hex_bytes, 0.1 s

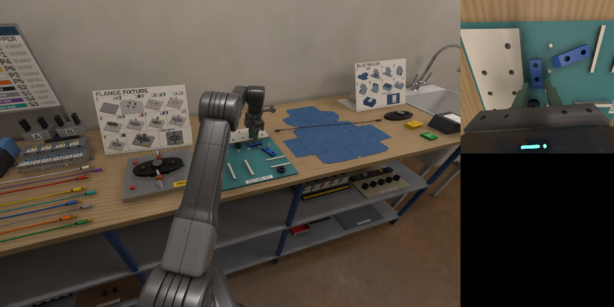R 111 571 812, 0 100 0, 36 0 -93, 34. Camera 627, 0 63 77, 100 0 0

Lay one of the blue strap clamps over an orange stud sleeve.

7FD7FD868800800800AFB
